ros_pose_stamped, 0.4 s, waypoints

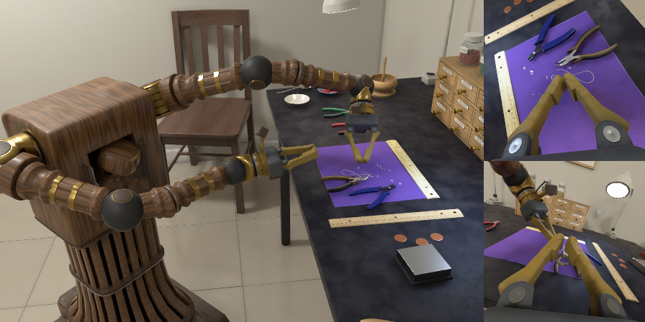R 525 330 843, 64 76 12, 76 -64 0, 4. L 603 458 789, 39 -59 -70, -83 -56 1, 0. Camera 1104 -553 1434, -59 63 -50, 75 66 -6
right_pose: {position: {x: 0.5249, y: 0.3295, z: 0.8432}, orientation: {x: -0.599, y: -0.280, z: -0.680, w: 0.315}}
right_gripper: {position: 0.0044}
left_pose: {position: {x: 0.6028, y: 0.4576, z: 0.7892}, orientation: {x: 0.815, y: -0.432, z: 0.339, w: 0.183}}
left_gripper: {position: 0.0000}

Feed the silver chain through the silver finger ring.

right_pose: {position: {x: 0.5249, y: 0.3295, z: 0.8431}, orientation: {x: -0.596, y: -0.280, z: -0.682, w: 0.318}}
right_gripper: {position: 0.0024}
left_pose: {position: {x: 0.6176, y: 0.4369, z: 0.7744}, orientation: {x: 0.813, y: -0.437, z: 0.336, w: 0.185}}
left_gripper: {position: 0.0003}
